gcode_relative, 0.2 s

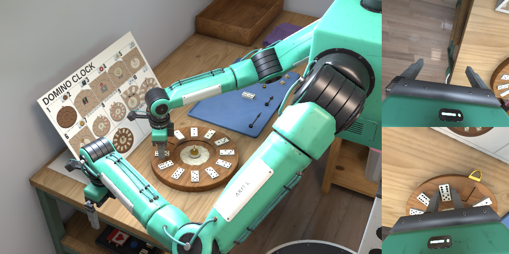R 619 62 45, 0 0 -100, 50 -87 0, 31. L 575 402 121, 0 0 -100, 0 -100 0, 110. Base. Camera -80 1058 1155, 39 -66 -64, -87 -49 -2

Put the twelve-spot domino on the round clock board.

T1 G91 G1 X-0.1 Y-0.5 Z13.1
